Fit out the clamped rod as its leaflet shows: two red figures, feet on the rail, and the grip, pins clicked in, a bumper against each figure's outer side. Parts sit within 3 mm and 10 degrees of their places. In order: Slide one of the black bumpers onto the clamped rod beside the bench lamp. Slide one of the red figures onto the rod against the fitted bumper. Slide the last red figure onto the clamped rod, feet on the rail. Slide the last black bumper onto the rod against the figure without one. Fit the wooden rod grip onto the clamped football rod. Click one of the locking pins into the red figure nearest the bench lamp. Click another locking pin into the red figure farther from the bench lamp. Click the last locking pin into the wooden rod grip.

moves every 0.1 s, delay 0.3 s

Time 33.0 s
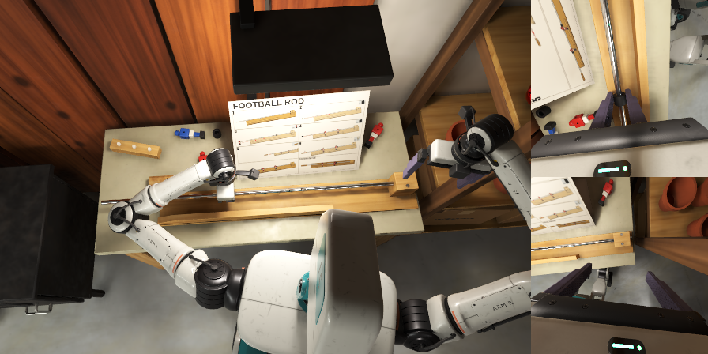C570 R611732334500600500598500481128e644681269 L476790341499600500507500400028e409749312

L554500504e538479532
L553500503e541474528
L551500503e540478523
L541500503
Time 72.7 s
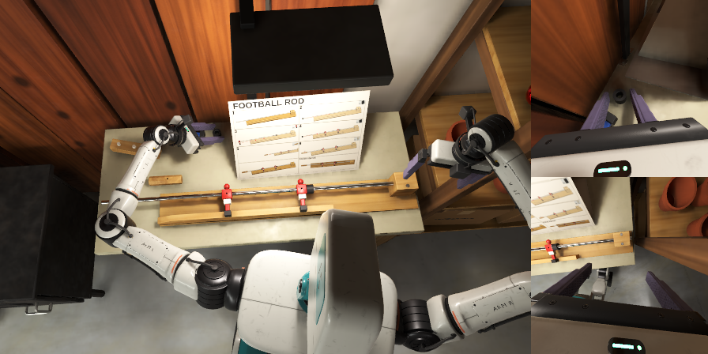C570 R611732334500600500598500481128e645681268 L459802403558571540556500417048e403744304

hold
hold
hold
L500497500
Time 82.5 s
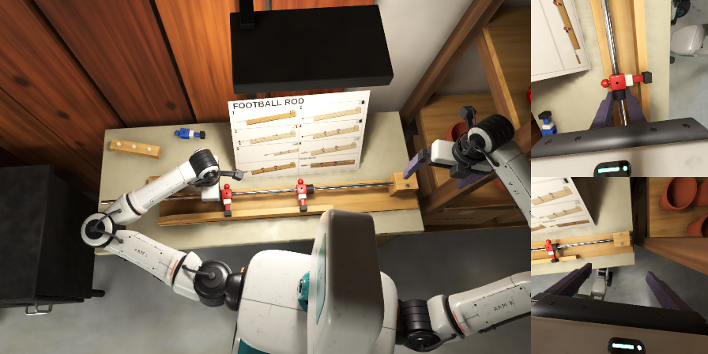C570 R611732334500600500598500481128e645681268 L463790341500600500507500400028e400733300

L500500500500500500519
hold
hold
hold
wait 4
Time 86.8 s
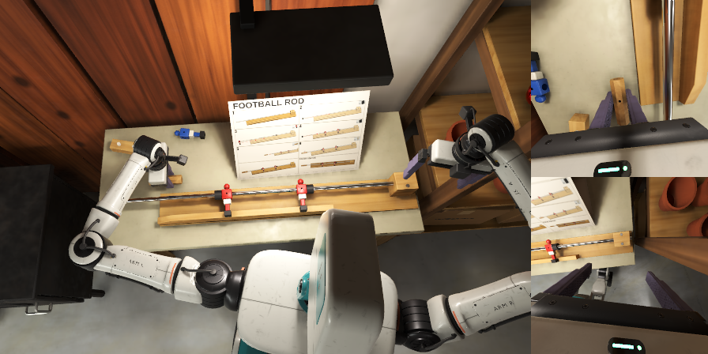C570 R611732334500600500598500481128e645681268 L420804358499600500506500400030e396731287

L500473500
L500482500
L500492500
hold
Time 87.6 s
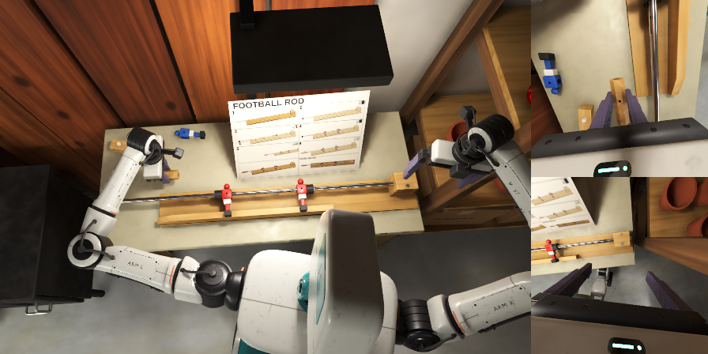C570 R611732334500600500598500481128e645681268 L420791358500600500506500400030e396730287

L481457493
L466472487
L453491482
L447502479
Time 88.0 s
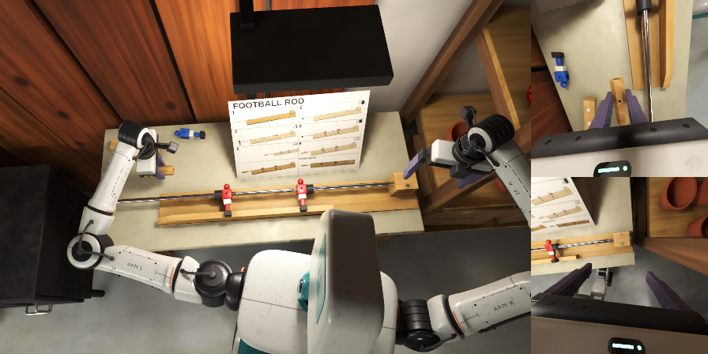C570 R611732334500600500598500481128e645681268 L418778357500600501506501400030e396730287

L446506479500499500500
L446507479e498495476
L447507480e499497482
L447507480e499499488
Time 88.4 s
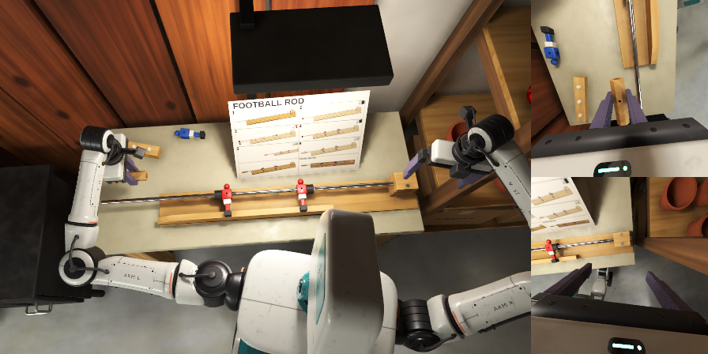C570 R611732334500600500598500481128e645681268 L397774349500600500506500400030e394727278

L447507480
L450509480
L455513482
L468520488
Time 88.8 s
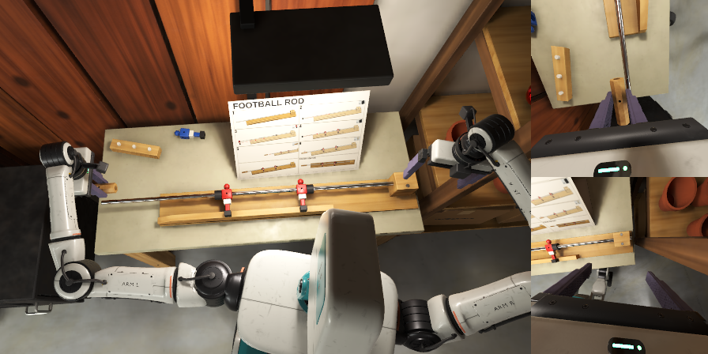C570 R611732334500600500598500481128e645681268 L374777340501600500507500400030e394725270

L482526494
L493526498
L499521500
L501511500
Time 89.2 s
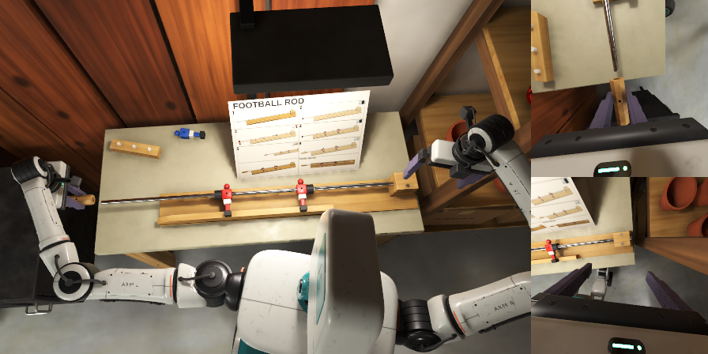C570 R611732334500600500598500481128e645681268 L357784333501600500507500400030e394725268

L500503500
hold
hold
L507500501
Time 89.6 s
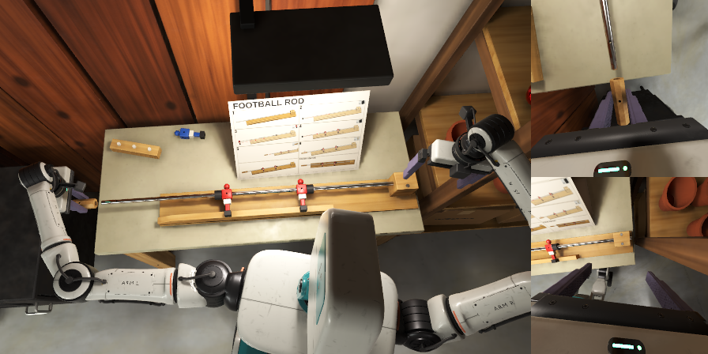C570 R611732334500600500598500481128e645681268 L356792333500600500507500400030e394725268

L513500501
L513499501
L512500501
L513500501
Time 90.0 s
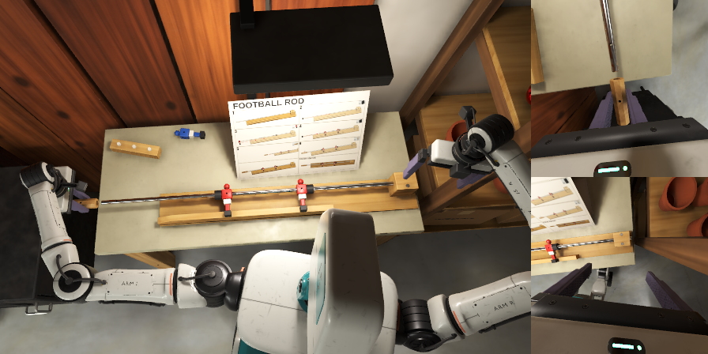C570 R611732334500600500598500481128e645681268 L358792333500600500507500400030e394725267

L514500500500499499500
L522500501e500502494
L528500502
L532500503
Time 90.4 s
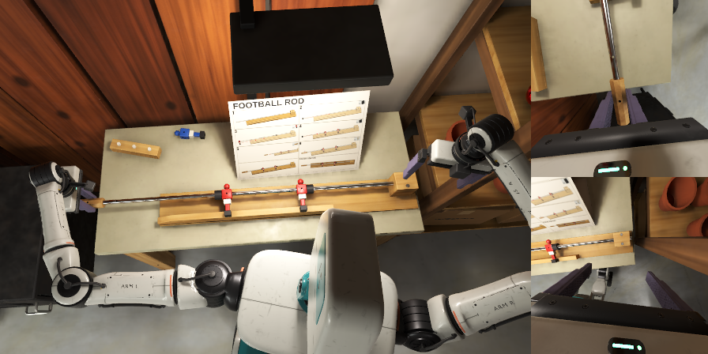C570 R611732334500600500598500481128e645681268 L364792333500600500507500400030e394724265

L532500502
L528501502
L522501501
L515501501
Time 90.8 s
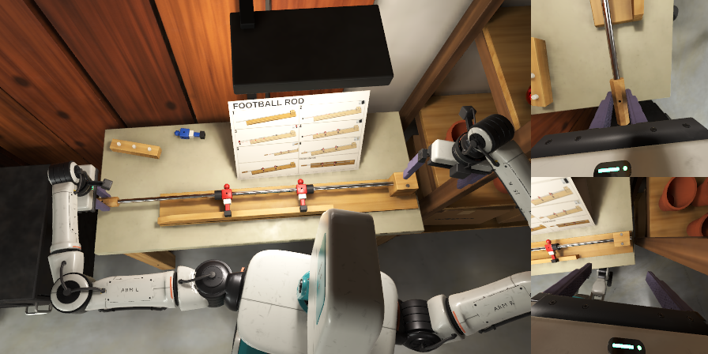C570 R611732334500600500598500481128e645681268 L376791334500600500508500400030e394724262

L510501500
L505501500
L502501500
hold
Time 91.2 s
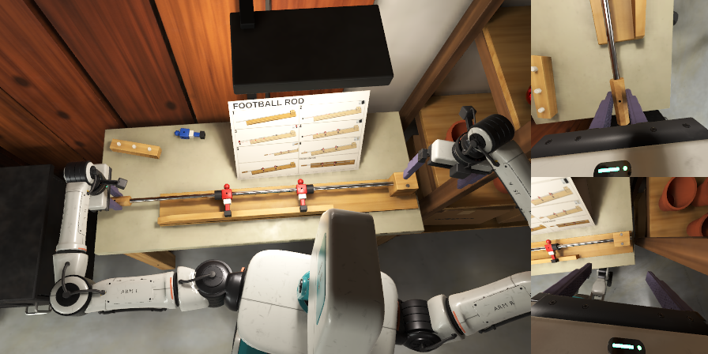C570 R611732334500600500598500481128e645681268 L384791335500600500508500400030e394723260

hold
L501501500499500499519
hold
L502501500500500499500
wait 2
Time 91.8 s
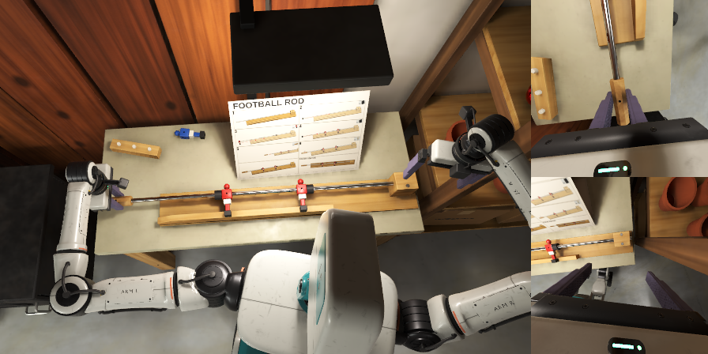C570 R611732334500600500598500481128e645681268 L385791335499600500508500400030e394723260

hold
L499500500
hold
hold
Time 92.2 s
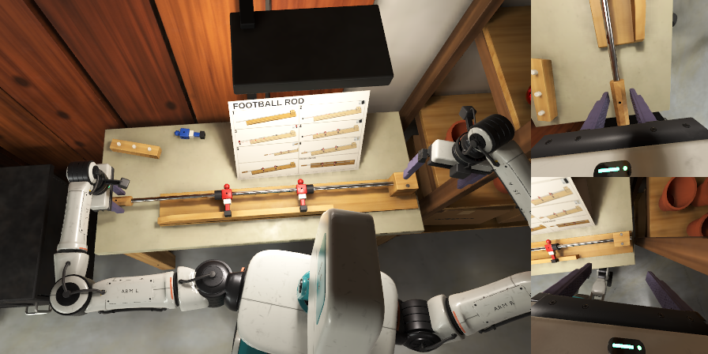C570 R611732334500600500598500481128e645681268 L385792335500600500508500400049e394723260

L500484501500500500486
L500468504501497500500
L498465516501488498500e498507519
L495471530500478496500
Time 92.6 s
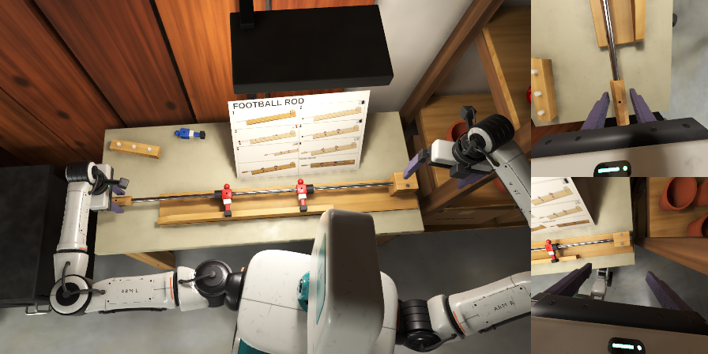C570 R611732334500600500598500481128e645681268 L385792335500600500508500400049e394723260

L494485540501472495500
L494498543502470496500
L493503544502469496500
L492505544503468496500
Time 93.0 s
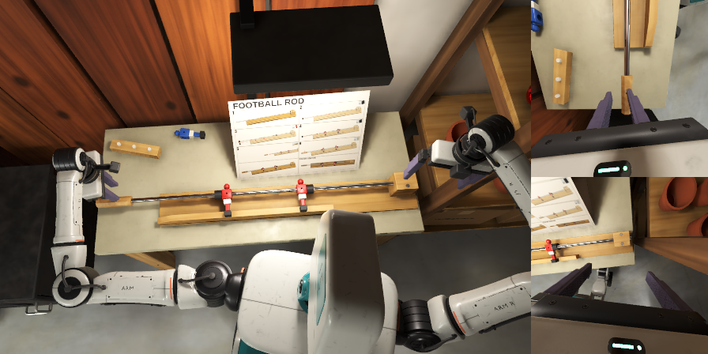C570 R611732334500600500598500481128e645681268 L384778342504600501525500403035e394725268

L492505545504468497500
L491504545505468498500
L491504545505468498500
L490504545505468499500
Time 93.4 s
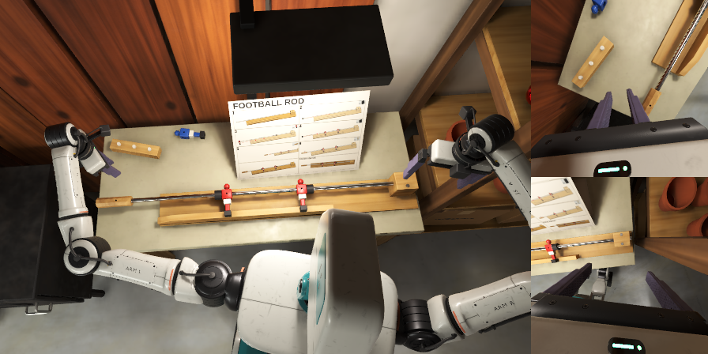C570 R611732334500600500598500481128e645681268 L381778360509599507566499425035e396729286

L491507543505470500500
L492511538505474500500
L494517524504484500500
L496520511502493501500
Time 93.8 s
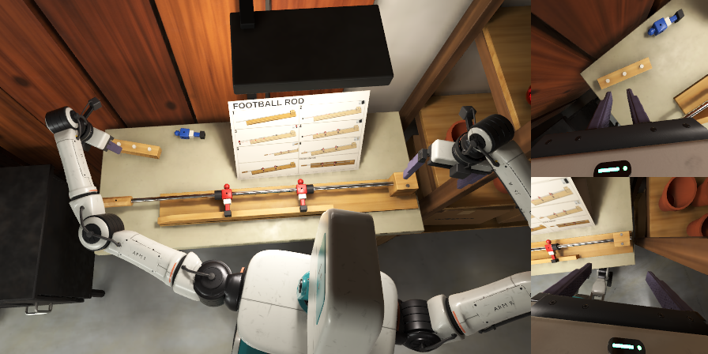C570 R611732334500600500598500481128e645681268 L378779380508598518593499464035e401732301

L497514503501497501500
hold
hold
hold
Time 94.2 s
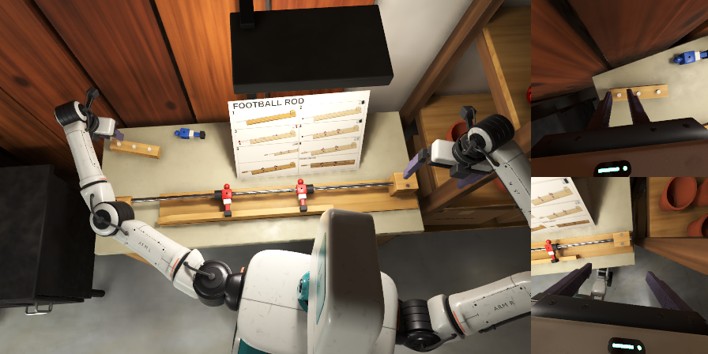C570 R611732334500600500598500481128e645681268 L375786390503597523599499489035e405734308

L499511499
L499521499
L499521499
L500515500
